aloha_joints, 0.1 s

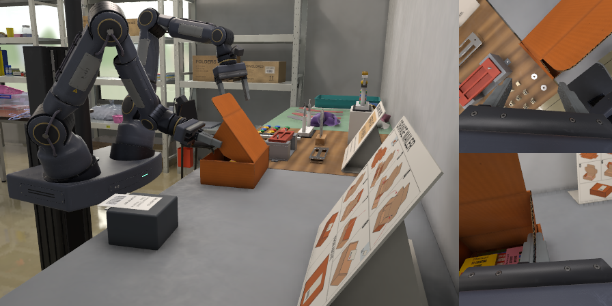R joints -32 44 14 127 -134 71 148, 476 33 949, 94 11 -31, 10 -99 -5, 2. L joints -15 -3 -16 104 -16 62 -39, 415 289 1054, 29 -9 -95, -62 -78 -12, 80. Torso joints 456. Base. Camera 994 -978 1195, -42 88 -24, 90 43 1
[-0.259, -0.056, -0.283, 1.807, -0.283, 1.089, -0.673, 0.73, -0.564, 0.772, 0.240, 2.214, -2.337, 1.232, 2.578, 0.02, 0.456, 0.000, 0.000, 0.000]

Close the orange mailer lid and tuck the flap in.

[-0.266, 0.030, -0.279, 1.660, -0.254, 1.225, -0.842, 0.73, -0.564, 0.774, 0.240, 2.212, -2.338, 1.229, 2.576, 0.00, 0.456, 0.000, 0.000, 0.000]
